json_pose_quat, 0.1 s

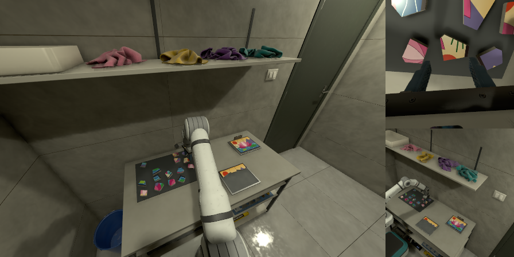R 694 -135 61, 0 0 -100, 99 15 0, 63. Base. Camera 6 115 824, 76 -32 -56, -39 -92 0
{"arm": {"position": [0.694, -0.135, 0.061], "rotation": [0.000, 0.650, 0.760, -0.002], "gripper": 0.063}, "base": [0.000, 0.000, 0.000]}

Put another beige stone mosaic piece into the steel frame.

{"arm": {"position": [0.704, -0.119, 0.060], "rotation": [0.000, 0.647, 0.763, -0.002]}}
